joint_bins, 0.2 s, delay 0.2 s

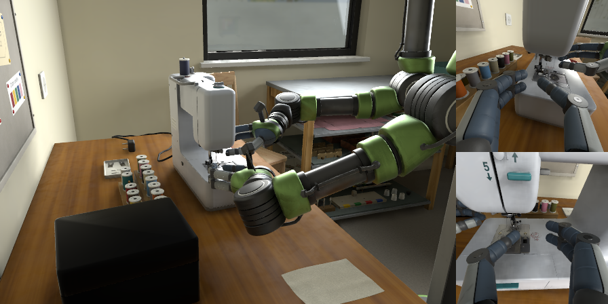R joints 15 -12 98 73 -67 8, 568 -192 115, 95 17 -28, 21 -97 13, 41, tips 0 -28 145, 12 30 146, -12 30 146. L joints -6 25 43 82 -97 -20, 602 -60 106, 42 -90 -11, -91 -42 0, 16, tips 0 17 145, 12 -16 146, -12 -16 146. Torso joints 629. Base. Camera 721 726 433, -16 -93 -34, -99 17 0

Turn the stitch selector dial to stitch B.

133 136 118 130 113 122 78 128 125 129 128 128 128 128 128 128 128 128 128 128 128 128 33 128 128 128 128 128 128 128 128 128 128 128 128 128
